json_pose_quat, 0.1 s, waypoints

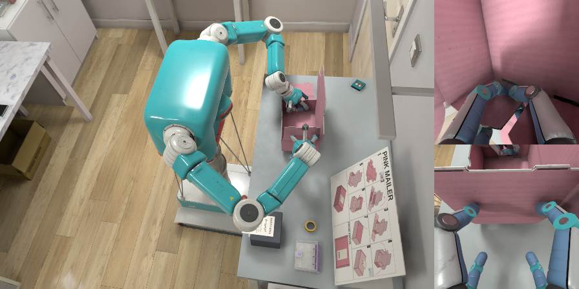R 453 -71 920, -7 61 -79, 76 -48 -44, 94, tips 0 -55 123, 57 0 123, 0 52 123, -52 0 123. L 449 199 825, 64 0 -77, -52 -73 -43, 1, tips 0 6 121, 6 0 122, 0 -8 122, -7 0 122. Base. Camera 425 -821 2160, -21 49 -85, 97 21 -12
{"right": {"position": [0.453, -0.071, 0.920], "rotation": [0.309, -0.854, -0.404, -0.107], "gripper": 0.094, "thumb": [0.000, -0.055, 0.123], "index": [0.057, 0.000, 0.123], "middle": [0.000, 0.052, 0.123], "ring": [-0.052, 0.000, 0.123]}, "left": {"position": [0.449, 0.199, 0.825], "rotation": [0.124, -0.876, 0.342, -0.317], "gripper": 0.001, "thumb": [0.000, 0.006, 0.121], "index": [0.006, 0.000, 0.122], "middle": [0.000, -0.008, 0.122], "ring": [-0.007, 0.000, 0.122]}, "base": [0.000, 0.000, 0.000]}

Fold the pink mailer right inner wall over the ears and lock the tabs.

{"right": {"position": [0.452, -0.066, 0.921], "rotation": [0.298, -0.857, -0.407, -0.104], "gripper": 0.093, "thumb": [0.000, -0.054, 0.123], "index": [0.059, 0.000, 0.122], "middle": [0.000, 0.053, 0.123]}, "left": {"position": [0.451, 0.200, 0.818], "rotation": [0.136, -0.871, 0.340, -0.328], "gripper": 0.000, "thumb": [0.000, -0.023, 0.094], "index": [-0.033, 0.000, 0.078], "middle": [0.000, 0.030, 0.079], "ring": [0.031, 0.000, 0.078]}, "base": [-0.001, 0.000, 0.000]}
